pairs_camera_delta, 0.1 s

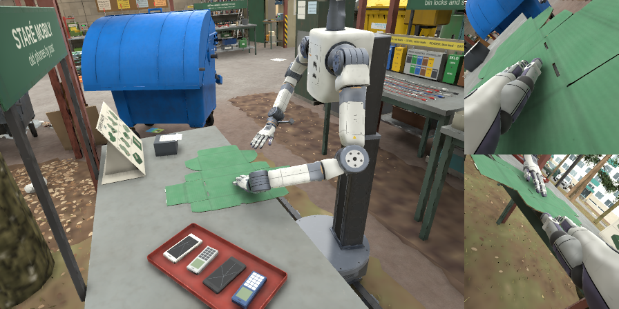R 179 -19 1624, -12 98 13, -51 5 -86, 29, tips 55 104 74, 27 143 96, 4 153 102, -17 144 98, -40 121 88. L 80 181 1279, -1 78 63, 28 61 -75, 33, tips 56 -104 74, 27 -146 93, 4 -158 96, -18 -148 94, -39 -121 87. Base. Camera 1499, -6 -89 -45

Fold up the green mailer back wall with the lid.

R: position x=+21 y=+6 z=+20 rotation rx=-3.0 ry=-2.9 rz=+1.1 thumb thumb_x=+0 thumb_y=-1 thumb_z=+0 index index_x=+0 index_y=+0 index_z=+0 middle middle_x=+0 middle_y=+0 middle_z=+0 ring ring_x=+0 ring_y=+0 ring_z=+0 little little_x=+0 little_y=+3 little_z=-4 | L: position x=+2 y=+6 z=-1 rotation rx=-1.4 ry=+0.3 rz=-0.8 grip=-15 index index_x=+0 index_y=+5 index_z=+6 middle middle_x=+0 middle_y=+5 middle_z=+7 ring ring_x=+0 ring_y=+3 ring_z=+4 little little_x=+0 little_y=-2 little_z=-2 | base forward=+0 left=+0 turn_left=+0.0
